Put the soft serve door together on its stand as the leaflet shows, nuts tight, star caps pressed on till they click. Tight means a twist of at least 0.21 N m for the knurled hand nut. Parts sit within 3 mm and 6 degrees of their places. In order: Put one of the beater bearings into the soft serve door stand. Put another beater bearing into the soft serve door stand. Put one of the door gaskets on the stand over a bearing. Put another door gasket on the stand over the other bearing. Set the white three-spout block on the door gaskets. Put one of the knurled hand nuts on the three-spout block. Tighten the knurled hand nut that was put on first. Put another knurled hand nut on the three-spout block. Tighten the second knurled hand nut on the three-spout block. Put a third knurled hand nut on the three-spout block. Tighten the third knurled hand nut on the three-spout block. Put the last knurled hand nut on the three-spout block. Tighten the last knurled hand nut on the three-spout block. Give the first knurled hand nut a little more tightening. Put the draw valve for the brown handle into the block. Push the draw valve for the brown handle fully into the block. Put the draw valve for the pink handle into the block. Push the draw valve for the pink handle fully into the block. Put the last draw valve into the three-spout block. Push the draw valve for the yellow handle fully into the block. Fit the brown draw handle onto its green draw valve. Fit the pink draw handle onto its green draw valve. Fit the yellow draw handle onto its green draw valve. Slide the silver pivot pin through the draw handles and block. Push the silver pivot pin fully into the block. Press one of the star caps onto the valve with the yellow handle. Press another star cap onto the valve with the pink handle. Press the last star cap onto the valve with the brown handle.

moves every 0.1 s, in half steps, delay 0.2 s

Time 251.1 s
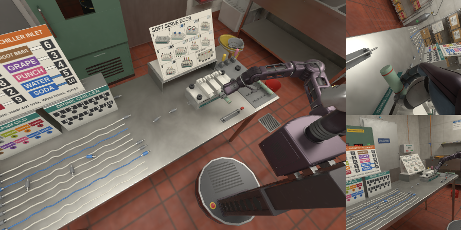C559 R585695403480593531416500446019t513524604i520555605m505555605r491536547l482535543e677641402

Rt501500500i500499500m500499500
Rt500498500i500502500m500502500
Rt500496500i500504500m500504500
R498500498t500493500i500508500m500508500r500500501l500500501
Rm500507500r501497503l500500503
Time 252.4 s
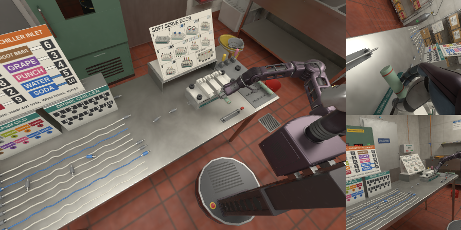C559 R586695402480593531416500446035t512516604i520563606m505563605r492534554l481534548e677641402

R550498428l500500501
R556502447l500500501
R546502478
R525504506498500498500
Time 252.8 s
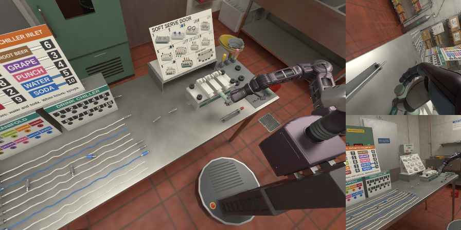C559 R594695390480593532416500446035t512516604i520563606m505563605r492534555l482533549e684641401

R500502526
R483500537e484490503
R472498546
R466500553
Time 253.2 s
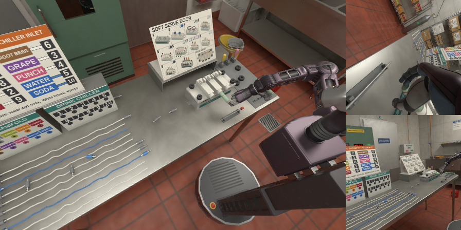C559 R599695392480593531416500446035t512516604i520563606m506563605r492534555l482533549e690641399

R466500553
R468500547
R475498536
R482498524
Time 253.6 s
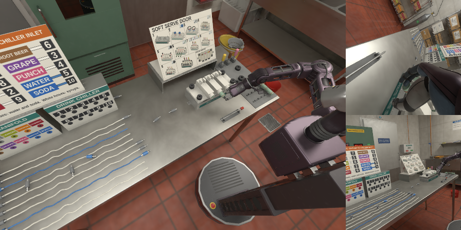C559 R592695402480593531416500446035t512516604i520563606m506563605r492534555l482533549e685641401

R487498517
R489500513
R493500509
R496500504
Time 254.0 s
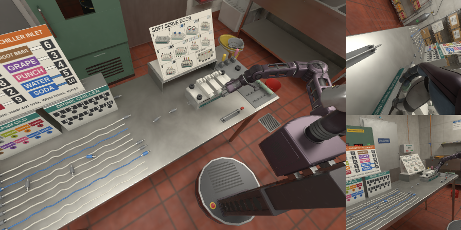C559 R589695407480593531416500446035t512516604i520563606m506563605r492534555l482533549e681642402

hold
hold
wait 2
R511500483
R530500474t500499500m499500500
